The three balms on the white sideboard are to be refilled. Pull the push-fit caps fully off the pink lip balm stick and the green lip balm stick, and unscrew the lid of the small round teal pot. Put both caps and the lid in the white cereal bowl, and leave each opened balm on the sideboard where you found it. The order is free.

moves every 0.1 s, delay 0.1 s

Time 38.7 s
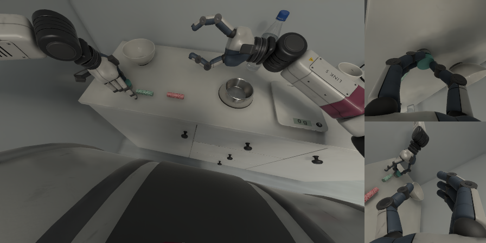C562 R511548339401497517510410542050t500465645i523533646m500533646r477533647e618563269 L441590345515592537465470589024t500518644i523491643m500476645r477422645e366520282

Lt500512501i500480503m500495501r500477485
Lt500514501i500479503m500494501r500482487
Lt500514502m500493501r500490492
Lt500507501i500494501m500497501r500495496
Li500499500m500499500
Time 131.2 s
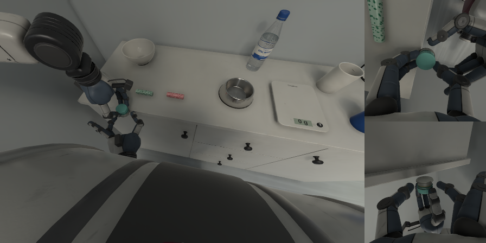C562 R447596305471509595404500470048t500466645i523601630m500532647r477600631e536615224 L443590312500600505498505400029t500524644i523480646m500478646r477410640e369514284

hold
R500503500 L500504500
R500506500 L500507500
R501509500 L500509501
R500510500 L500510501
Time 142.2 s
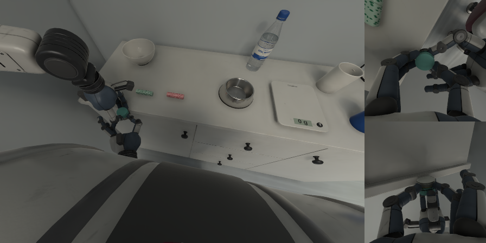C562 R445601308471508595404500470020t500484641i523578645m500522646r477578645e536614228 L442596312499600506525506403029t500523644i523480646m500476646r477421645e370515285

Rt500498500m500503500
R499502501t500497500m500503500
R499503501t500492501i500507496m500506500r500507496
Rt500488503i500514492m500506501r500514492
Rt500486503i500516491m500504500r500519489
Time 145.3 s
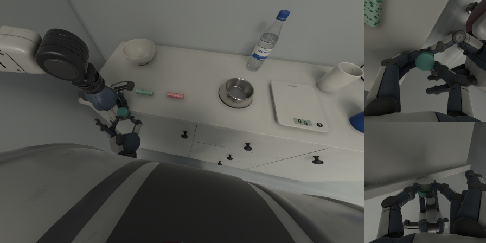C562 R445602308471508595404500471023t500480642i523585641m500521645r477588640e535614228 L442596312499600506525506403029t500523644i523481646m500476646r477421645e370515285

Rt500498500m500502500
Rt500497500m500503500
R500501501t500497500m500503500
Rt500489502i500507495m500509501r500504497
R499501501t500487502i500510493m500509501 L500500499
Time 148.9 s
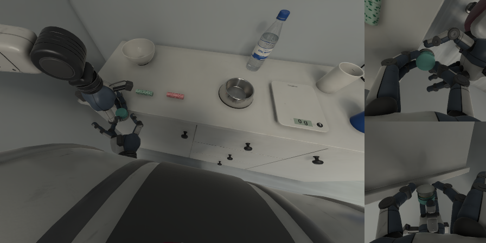C562 R444604309471509595404500471044t500468645i523601630m500531647r477601630e535614227 L442594310499600505525505403029t500524644i523481646m500477645r477421645e369515284

Rt500499500i500503497m500499500
Rm500498500
Rm500499500
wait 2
Ri500503497
hold
R500497500
R500494500
R499493500
R499494500
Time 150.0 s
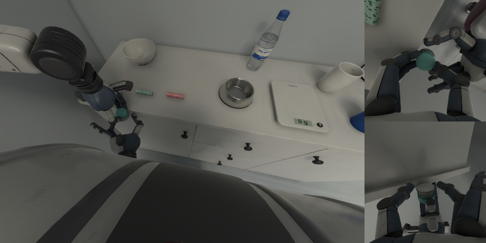C562 R444603309471509595404500471048t500466645i523601631m500532647r477603629e535614227 L442594310499600505525506403029t500524644i523481646m500477645r477421645e369515284

R500496500
hold
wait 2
Rt500505500i500502498m500495500
hold
Rt500505500m500495500
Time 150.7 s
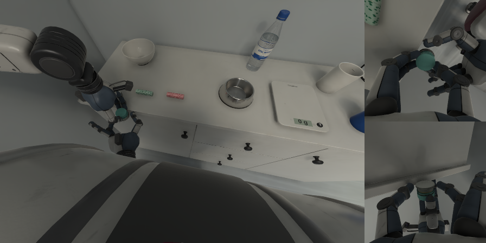C562 R444601309471509595404500471047t500467645i523600631m500531647r477603629e534614227 L442594310499600505525506403029t500524644i523481646m500477645r477421645e369515284

Rt500505500m500495500
Rt500505500m500495500
Rt500505500m500495500
Rt500506498m500490497r500499501
Rt500521492i500500499m500468486r500495504
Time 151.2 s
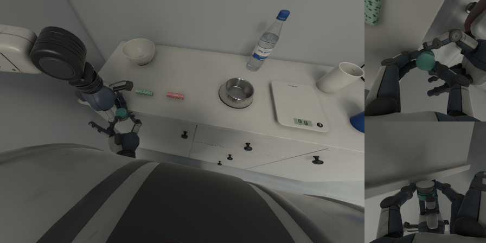C562 R444601309471509595404500471035t500473645i523600632m500525647r477603629e534614227 L442594310499600505525506403029t500524644i523481646m500477645r477421645e369515284

Rt500534483i500497502m500451470r500494505
Rt500538480i500495504m500448464r500494505
Rt500538480i500495504m500448464r500494505
Ri500497502r500494505
Ri500498502r500493505
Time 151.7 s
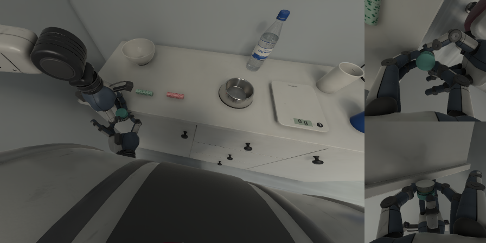C562 R444601309471509595404500471029t500476644i523592638m500523646r477595635e534614227 L442595310499600505525505403029t500524644i523481646m500477645r477421645e369515284

Rt500536481i500498501r500493504 Li500529487
hold
R500501501i500499501r500494503
R501501503r500493504 L500499501
R501501504 L501499502
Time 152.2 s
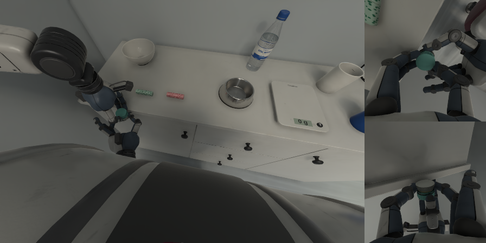C562 R444601309471509595404500471029t500476644i523586642m500523646r477585641e534614228 L442595310499600505525506403029t500524644i523481646m500477645r477421645e369515284

R502501505r500494503
R502501506 L500499501
R502501506 L500500501
R502502506
hold
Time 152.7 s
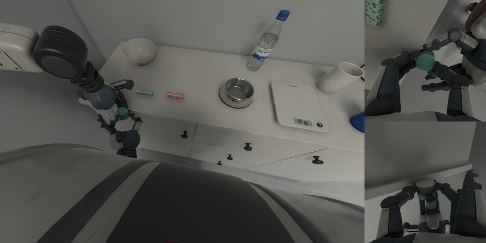C562 R445601310471508595404500470028t500477643i523588641m500523646r477579645e535614229 L442595312499600506525506403029t500524644i523481646m500477645r477421645e370514285

hold
R502501506 L500500499499493500500
R502501507 L500500498499486500500e498504500
R502502508 L500500498500484500500
R502502509 L500500498500484499500
L500500498499489499500
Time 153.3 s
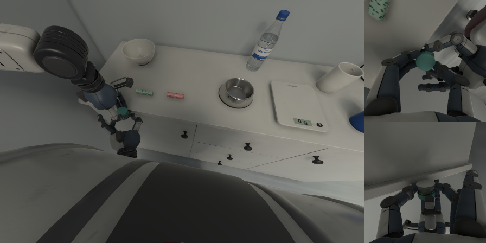C562 R445601311470508595405500470029t500477643i523588641m500523645r477579645e535614229 L442595312499600506539506408029t500524644i523482646m500477645r477421645e370515286

L500500499499495500500
hold
hold
R502502510 L500500499500491500500
L500500499500485499500
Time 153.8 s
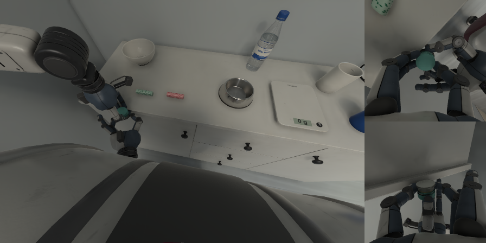C562 R445601311469508595405500469029t500477643i523588641m500523645r477579645e535614229 L442595311499600506546506411029t500524644i523482646m500477645r477421645e370515286

L500499499499488499500
Rm500448467r500499500
hold
R503502511
L500500498499497500500
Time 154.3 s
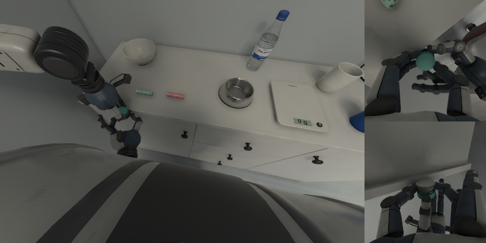C562 R445601311469508595405500469028t500477643i523588641m500523644r477578645e535614229 L442595312499600506557506418029t500524644i523482646m500477645r477421645e370515286

L500500498499490500500
L501500498499485500500
L500501498499488500500
R503502511 L500501499
Rt500536481m500450469
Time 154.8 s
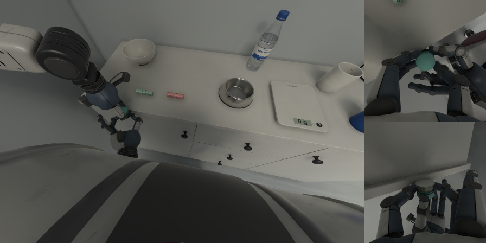C562 R445601311468508594405500468027t500476643i523588641m500522643r477578645e536614230 L442595311498600506567506426029t500524644i523482646m500477645r477421645e370514287

hold
L499500499499497500500
L500500499499494499500
R503502512 L500501498499492499500
hold
L500500499499496500500
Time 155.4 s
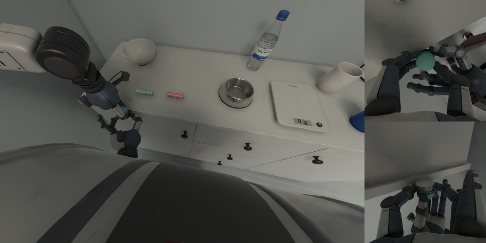C562 R445601311468509594405500468027t500476643i523588641m500522643r477578645e536614230 L443595311498600506570505429029t500524644i523482646m500477645r477421645e370515287

hold
hold
R503502513 L500500499500494500500
L500501498500491500500
hold
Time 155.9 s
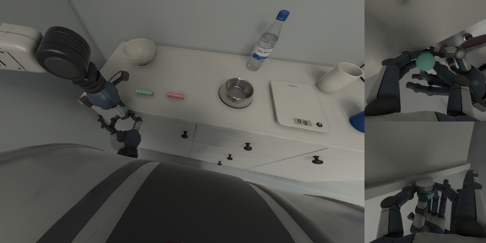C562 R445600311468508594405500468027t500476643i523588641m500522642r477578645e536614230 L443595311498600506573506432029t500524644i523482646m500477645r477421645e371514287

hold
hold
R503502514 L500500499499494499500
L500500499499491499500
L500500499499492500500
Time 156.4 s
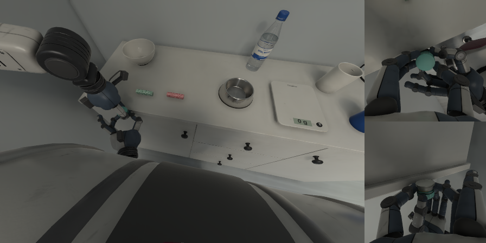C562 R445600311468508594405500468028t500476643i523588641m500522642r477578645e536614230 L443595311498600506577506436029t500524644i523482646m500477645r477421645e371514287

hold
hold
Rm500451471 L500501499499494499500
R504503515 L500501498499491499500
L500500498499492500500
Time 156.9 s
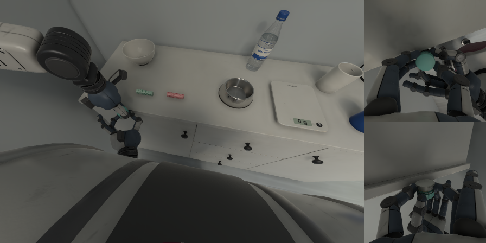C562 R445600311468508594405500468028t500476643i523588641m500522642r477578645e536614230 L443595311498600506580506441029t500524644i523482646m500477645r477421645e371514287

L500500499499495500500
hold
hold
R502502511 L500500500499503500500
R501502509m500448469 L499499500499508500500
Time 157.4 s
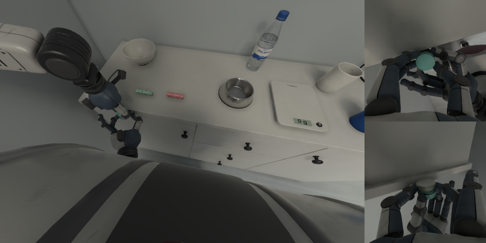C562 R445600311469508595405500469028t500478642i523588641m500524643r477578645e535614230 L443595311497600506583505445029t500524644i523482646m500477645r477421645e371514287

R501502507 L499499500499510500500
R500502505 L500499500499511500500
R500501502 L500499500499511500500
R500501501 L500499500500511500500
R500501500m500448466 L500499499500507500500
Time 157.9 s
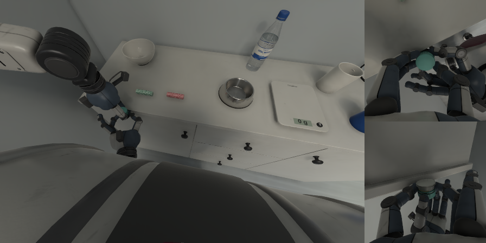C562 R445600311471508595404500470028t500478643i523588641m500524644r477578645e535614229 L442595311498600505571505429029t500524644i523481646m500477645r477421645e370514286

hold
hold
R500501500t500526488i500501499m500457477
R500500499t500509497i500501500m500483495
R500500498t500499500m500500501
R500500497t500498500i500501499m500502500 L500499500500501500500
